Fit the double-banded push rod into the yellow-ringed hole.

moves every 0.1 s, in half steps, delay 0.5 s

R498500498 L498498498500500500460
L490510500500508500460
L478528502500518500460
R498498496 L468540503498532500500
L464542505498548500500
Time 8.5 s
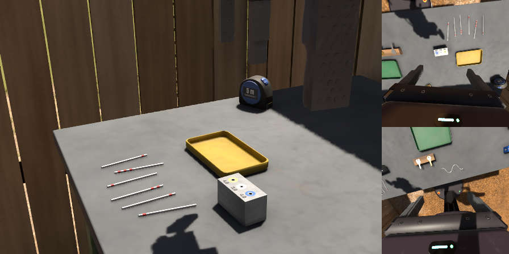C523 R520520289500600500523500403110e506443209 L516538401500600500477500597110e445458374

L464540507498556498460
L466534505498556498460
L466534503498556498460
L466538505498556498460e488500498
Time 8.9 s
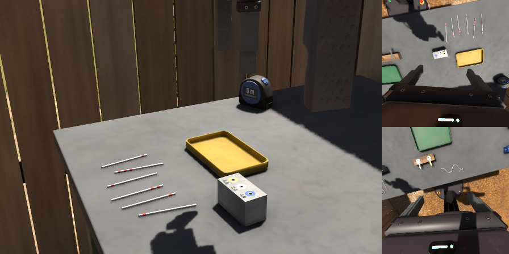C523 R520520289500600500523500403110e506443210 L513542401500600499487501599109e443460375

L458552507498556500500
L450566509500556500500
L454566507500556498500
L462548505498556498500
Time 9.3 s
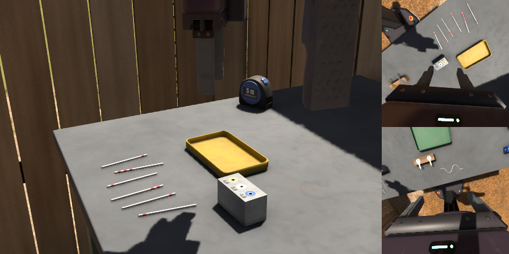C523 R520520289500600500523500403110e506442209 L505552403500600497533503594044e436463377

L470532503498556498500
L476524502498558498500
L478520500498558498500
L478516502498556498500
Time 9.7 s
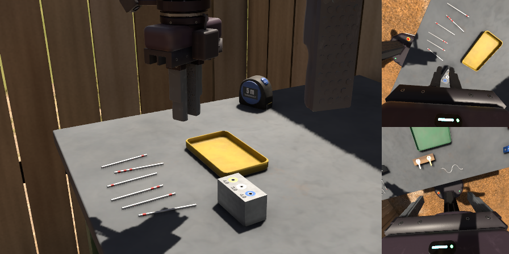C523 R520520289500600500523500403110e506442209 L495566405499600496570503572018e433464377

L480514502498556498500e518488494
L482512502498556498500e518492496
L482512502498556500500e504508506
L484512502496556500500e504510510
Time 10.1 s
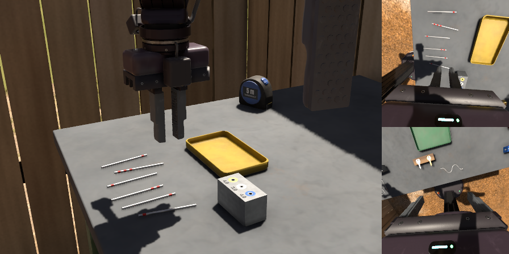C523 R520520289500600500523500403110e506442209 L490572406499600494594503535018e434463376

L484512502496556498500e512498502
L484512502498556498500
L484512500498558498500
L484512500498558500500e510504506
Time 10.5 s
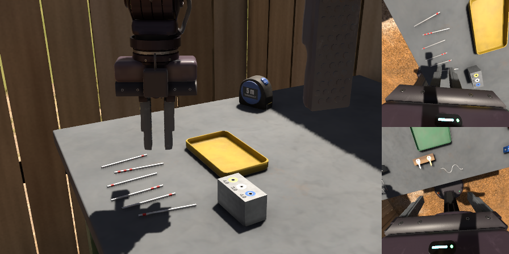C523 R520520289500600500523500403110e506443209 L486576407497600493600503493018e436462376

L486516502498556500500e504512512
L488520502498556500500
L486522502500550500500
L490522500500542498500
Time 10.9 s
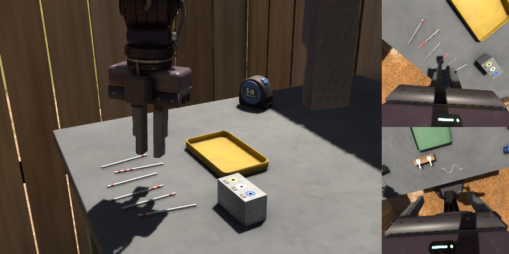C523 R520520289500600500523500403110e506443209 L483579408495600492590501456018e438462376

L492522500500530500500
L494524500500516500500
L498518498500508500500
hold
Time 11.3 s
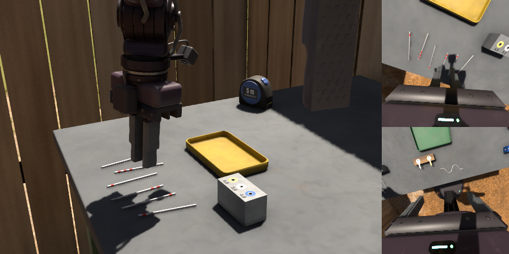C523 R520520289500600500523500403110e506443209 L480583409491599494564500423018e440462377

hold
hold
hold
L498498498
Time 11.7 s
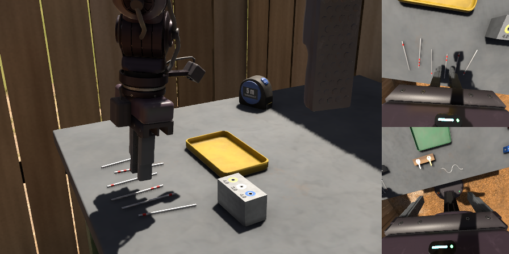C523 R520520289500600500523500403110e506443209 L479589409491599495547500412018e443464379

L498498498
L496496496
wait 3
L500502498
L498506496
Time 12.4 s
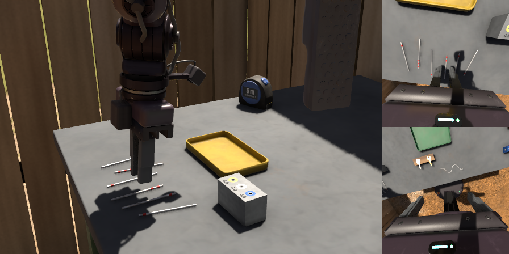C523 R520520289500600500523500403110e505443209 L479589409490599495547500412018e443464379

L498508496
L498508496
L498506498
L498506498
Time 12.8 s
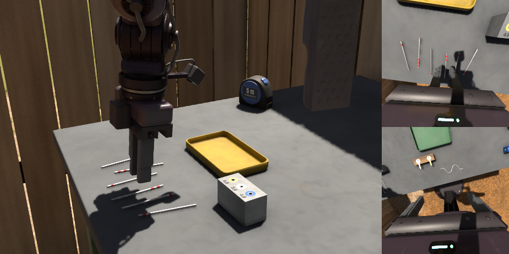C523 R520520289500600500523500403110e505443209 L479589409490599495547500412018e443464379

L498508498
L498508498
L498506498
L498504498
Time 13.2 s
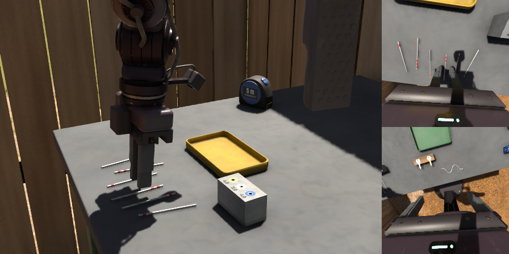C523 R520520289500600500523500403110e506443209 L479591409490599495547500412018e443465380

L500504498
L500504498
L498502498
L498502498
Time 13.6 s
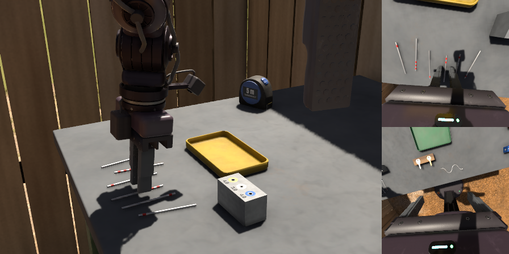C523 R520520289500600500523500403110e505443209 L479593409490599495547500412018e443466381

L498504498
L498504498
L498502498
L498504498
